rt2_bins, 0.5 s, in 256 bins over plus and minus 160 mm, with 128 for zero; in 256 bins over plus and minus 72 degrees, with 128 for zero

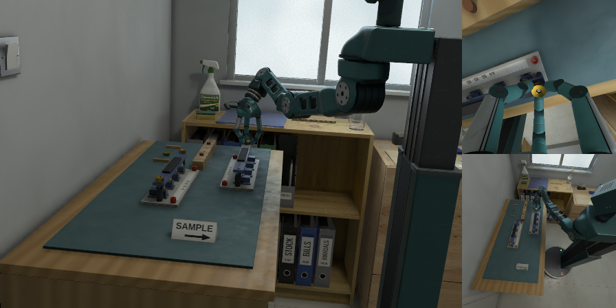R 407 -474 949, 0 1 -100, -76 -65 -1, 23, tips 0 -20 153, 17 10 152, -17 10 153. Base. Camera 278 1351 1409, 10 -96 -27, -99 -12 5

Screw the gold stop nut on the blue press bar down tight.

0 128 128 128 128 129 47 246 128 136 124 121 124 123 135 123 123 128 128 128
